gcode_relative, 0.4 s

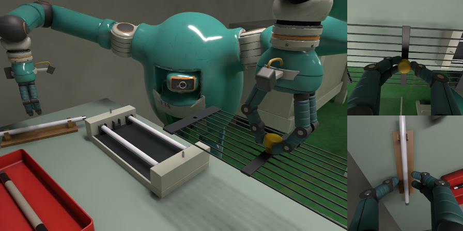R 408 -377 99, -1 0 -100, 65 76 0, 26, tips 0 -22 146, 12 21 147, -12 21 147. L 507 305 203, 1 0 -100, -41 -91 0, 17, tips 0 18 145, 12 -15 146, -12 -17 146. Base. Camera 874 281 406, -83 -34 -44, -38 93 1

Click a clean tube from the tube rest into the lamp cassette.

T1 G91 G1 X-0.9 Y-1.1 Z-42.9 A0.0 B0.1 C0.5 S26.5
T2 G91 G1 X0.0 Y0.0 Z0.0 A0.0 B0.0 C0.0 S2.1
